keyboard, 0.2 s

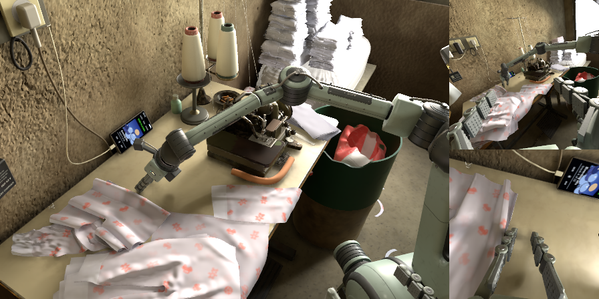R -222 759 749, -49 82 29, 52 0 86, 32. L 216 518 303, -34 7 94, 94 6 34, 116. Camera 1536, 0 65 76, 100 -1 0

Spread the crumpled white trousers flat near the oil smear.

R> a6 r7 s9
